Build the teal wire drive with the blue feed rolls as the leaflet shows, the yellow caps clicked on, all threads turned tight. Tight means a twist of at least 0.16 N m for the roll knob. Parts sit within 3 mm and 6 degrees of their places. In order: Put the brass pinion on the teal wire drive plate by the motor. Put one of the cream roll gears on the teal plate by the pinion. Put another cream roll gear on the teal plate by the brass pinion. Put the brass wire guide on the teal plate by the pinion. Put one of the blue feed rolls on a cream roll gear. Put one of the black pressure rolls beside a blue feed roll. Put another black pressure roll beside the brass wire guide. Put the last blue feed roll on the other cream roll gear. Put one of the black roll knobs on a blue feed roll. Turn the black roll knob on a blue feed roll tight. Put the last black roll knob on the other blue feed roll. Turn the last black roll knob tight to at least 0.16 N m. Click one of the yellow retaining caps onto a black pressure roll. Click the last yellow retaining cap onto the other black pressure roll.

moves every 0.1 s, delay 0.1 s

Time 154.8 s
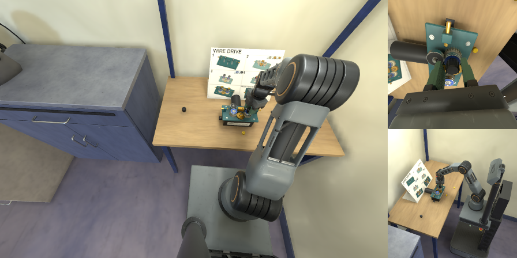C559 R575652371500600500540500408035e557549307 E505560

R500500500500447500500
R500500500500447500500
R500500500500447500500
R500500500500450500485
R500500500500467500500
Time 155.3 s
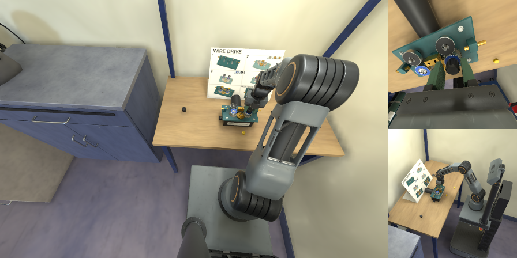C559 R575652371499600500599501485035e557549307 E505560

R500500500500485500500
R500500500500495500500
hold
hold
hold
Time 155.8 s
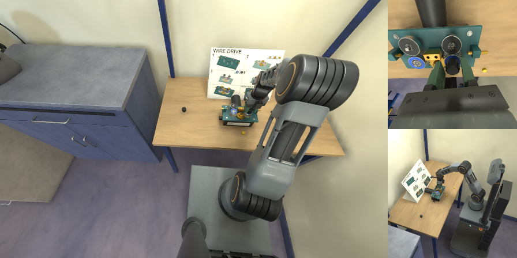C559 R575652371499600500600501508035e557549307 E505560

hold
hold
hold
R500500500500519500500
R500500500500538500493
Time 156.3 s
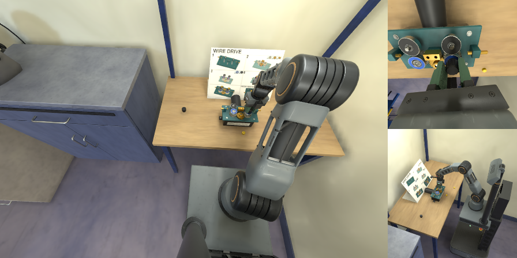C559 R575652371499600500600501504027e557549307 E505560

R500500500500545500504
R500499500500546500500
R500499500500546500500
R500499500500545500500
R500499500500546500500
